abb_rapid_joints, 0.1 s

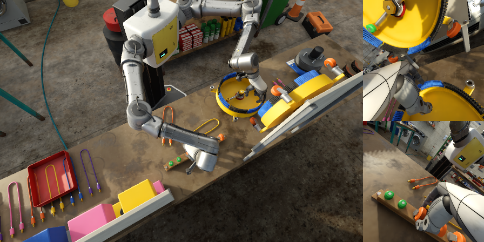R joints 76 62 -80 68 123 -107 -133, 609 -430 72, -1 0 -100, -91 42 0, 20, tips 14 24 134, 17 74 135, 6 47 79, -11 43 71. L joints 94 42 -89 102 60 -70 89, 723 31 167, 0 0 -100, -100 0 0, 34, tips 13 -16 134, 16 -86 135, 7 -47 80, -11 -43 71. Torso joints 680. Base. Camera 738 -670 1024, -26 36 -90, 80 60 0
T_ROB_R: MoveAbsJ [76.5,62.2,-79.6,68.3,123.5,-106.8,-132.6], vmax, fine, tool0;
T_ROB_R: g_MoveTo 20.4;
T_ROB_R: Set_thumb [14.2,23.9,134.2];
T_ROB_R: Set_index [16.7,73.6,135.4];
T_ROB_R: Set_middle [6.4,47.4,79.3];
T_ROB_R: Set_ring [-10.8,43.5,70.8];
T_ROB_L: MoveAbsJ [94.4,42.1,-89.4,101.6,59.6,-69.6,88.7], vmax, fine, tool0;
T_ROB_L: g_MoveTo 34.2;
T_ROB_L: Set_thumb [12.9,-16.0,134.4];
T_ROB_L: Set_index [16.5,-85.6,135.4];
T_ROB_L: Set_middle [6.6,-47.3,80.1];
T_ROB_L: Set_ring [-10.8,-43.4,71.5];
Set_torso [680.2];
Set_base [0.0,0.0,0.0];

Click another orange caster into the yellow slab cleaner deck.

T_ROB_R: MoveAbsJ [76.5,62.3,-79.6,68.3,123.5,-106.9,-132.6], vmax, fine, tool0;
T_ROB_R: g_MoveTo 4.4;
T_ROB_R: Set_thumb [15.2,43.9,129.2];
T_ROB_R: Set_index [18.7,55.7,129.9];
T_ROB_R: Set_middle [6.3,47.4,76.3];
T_ROB_R: Set_ring [-10.8,43.5,68.5];
T_ROB_L: g_MoveTo 34.3;
T_ROB_L: Set_thumb [13.5,-16.2,134.5];
T_ROB_L: Set_index [16.5,-85.0,135.5];
T_ROB_L: Set_middle [6.9,-47.3,79.9];
